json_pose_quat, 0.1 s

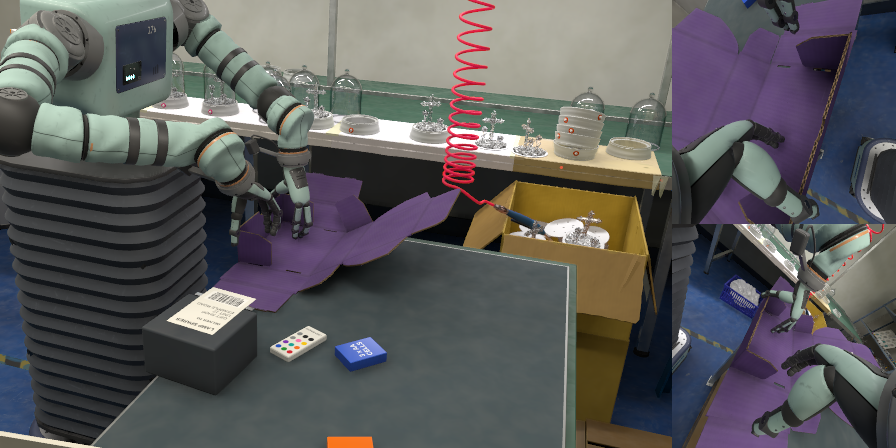R 440 -243 914, -2 -3 -100, 40 92 -4, 70, tips 13 -2 105, 18 81 106, 4 80 106. L 420 -43 867, -44 22 -87, -77 39 50, 81, tips 13 7 103, 18 -88 105, 3 -89 105. Base. Camera 899 -1275 1416, -26 88 -39, 95 30 4
{"right": {"position": [0.440, -0.243, 0.914], "rotation": [0.006, -0.205, -0.979, 0.017], "gripper": 0.070, "thumb": [0.013, -0.002, 0.105], "index": [0.018, 0.081, 0.106], "middle": [0.004, 0.080, 0.106]}, "left": {"position": [0.420, -0.043, 0.867], "rotation": [0.135, 0.506, -0.823, -0.218], "gripper": 0.081, "thumb": [0.013, 0.007, 0.103], "index": [0.018, -0.088, 0.105], "middle": [0.003, -0.089, 0.105]}, "base": [0.000, 0.000, 0.000]}

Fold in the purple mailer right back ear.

{"right": {"position": [0.468, -0.253, 0.922], "rotation": [0.024, -0.272, -0.961, 0.039]}, "left": {"position": [0.420, -0.042, 0.860], "rotation": [0.142, 0.503, -0.822, -0.226], "thumb": [0.012, 0.006, 0.103], "index": [0.018, -0.089, 0.105], "middle": [0.003, -0.108, 0.100]}}
